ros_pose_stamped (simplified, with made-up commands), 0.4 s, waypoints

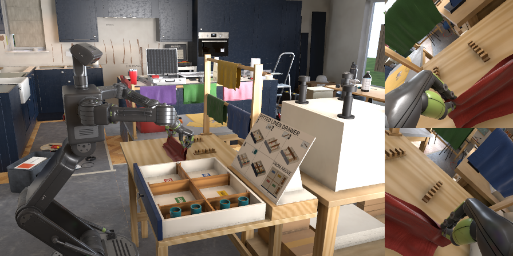R 549 -50 88, 3 0 -100, 100 0 3, 0, tips 15 37 125, 24 47 125, 6 49 125, -10 42 56, -22 42 51. L 540 178 87, 2 0 -100, -100 0 -2, 0, tips 13 -35 125, 23 -47 124, 6 -48 125, -10 -43 56, -22 -42 51. Base. Camera -87 -1713 717, 36 89 -28, 93 -37 0
right_pose: {position: {x: 0.5489, y: -0.0498, z: 0.0880}, orientation: {x: 0.707, y: 0.707, z: 0.012, w: 0.011}}
right_gripper: {position: 0.0000}
right_thumb: {thumb_x: 0.0149, thumb_y: 0.0373, thumb_z: 0.1250}
right_index: {index_x: 0.0242, index_y: 0.0468, index_z: 0.1246}
right_middle: {middle_x: 0.0060, middle_y: 0.0490, middle_z: 0.1248}
right_ring: {ring_x: -0.0100, ring_y: 0.0425, ring_z: 0.0561}
right_little: {little_x: -0.0218, little_y: 0.0415, little_z: 0.0511}
left_pose: {position: {x: 0.5400, y: 0.1777, z: 0.0869}, orientation: {x: -0.708, y: 0.706, z: -0.009, w: 0.007}}
left_gripper: {position: 0.0000}
left_thumb: {thumb_x: 0.0134, thumb_y: -0.0354, thumb_z: 0.1245}
left_index: {index_x: 0.0233, index_y: -0.0465, index_z: 0.1245}
left_middle: {middle_x: 0.0060, middle_y: -0.0484, middle_z: 0.1250}
left_ring: {ring_x: -0.0099, ring_y: -0.0433, ring_z: 0.0557}
left_little: {little_x: -0.0219, little_y: -0.0418, little_z: 0.0507}
base: {forward: 0.0000, left: 0.0000, turn_left: 0.000}

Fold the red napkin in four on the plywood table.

right_pose: {position: {x: 0.5173, y: -0.0478, z: 0.1180}, orientation: {x: 0.699, y: 0.715, z: 0.011, w: 0.011}}
right_thumb: {thumb_x: 0.0200, thumb_y: 0.0739, thumb_z: 0.1064}
right_index: {index_x: 0.0181, index_y: 0.0331, index_z: 0.1177}
right_middle: {middle_x: 0.0047, middle_y: 0.0337, middle_z: 0.1150}
right_ring: {ring_x: -0.0101, ring_y: 0.0427, ring_z: 0.0560}
right_little: {little_x: -0.0214, little_y: 0.0415, little_z: 0.0510}
left_pose: {position: {x: 0.5177, y: 0.1759, z: 0.1169}, orientation: {x: -0.715, y: 0.699, z: -0.008, w: 0.007}}
left_thumb: {thumb_x: 0.0197, thumb_y: -0.0708, thumb_z: 0.1077}
left_index: {index_x: 0.0178, index_y: -0.0308, index_z: 0.1169}
left_middle: {middle_x: 0.0042, middle_y: -0.0333, middle_z: 0.1155}
left_ring: {ring_x: -0.0100, ring_y: -0.0435, ring_z: 0.0555}
left_little: {little_x: -0.0215, little_y: -0.0418, little_z: 0.0507}
base: {forward: 0.0001, left: 0.0000, turn_left: 0.000}
